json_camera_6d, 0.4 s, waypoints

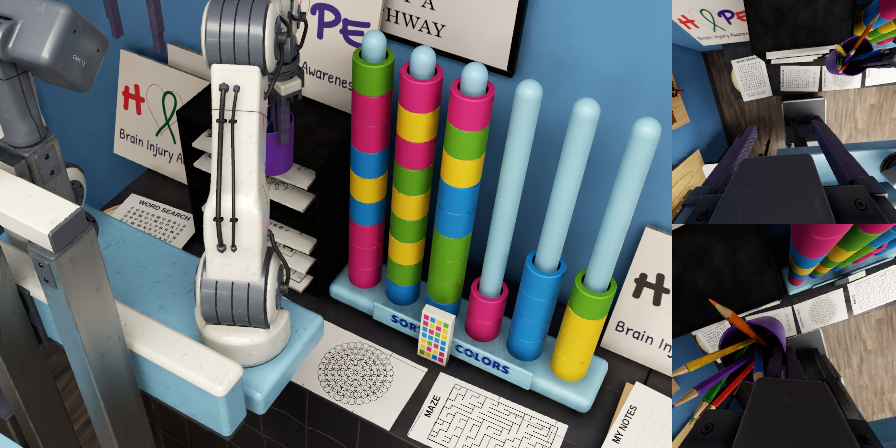R -97 -156 1478, -2 70 71, 57 60 -57, 5. L -329 -309 1387, 0 71 70, 86 36 -37, 80. Camera 1427, 0 -71 -70
{"right": {"position": [-0.097, -0.156, 1.478], "rotation": [0.825, -0.392, 0.407, 0.565, 0.597, -0.569], "gripper": 0.005}, "left": {"position": [-0.329, -0.309, 1.387], "rotation": [0.516, -0.600, 0.612, 0.857, 0.363, -0.366], "gripper": 0.080}}

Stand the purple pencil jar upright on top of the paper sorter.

{"right": {"position": [-0.072, -0.239, 1.548], "rotation": [0.825, -0.395, 0.404, 0.564, 0.618, -0.548], "gripper": 0.000}, "left": {"position": [-0.329, -0.309, 1.387], "rotation": [0.516, -0.599, 0.612, 0.857, 0.363, -0.367], "gripper": 0.080}}
